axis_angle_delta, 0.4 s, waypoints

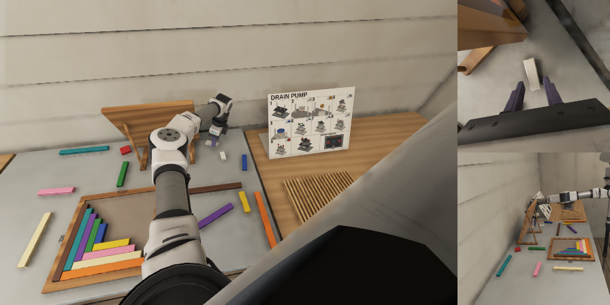R 825 -359 32, 15 13 -98, 62 -78 -1, 38. Base. Camera 236 -44 658, 57 -38 -73, -56 -83 0

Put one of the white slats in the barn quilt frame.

position: 0.0 0.0 -0.8; rotation: -0.71 -0.57 -0.42 0.1
base: 0.0 0.0 0.0
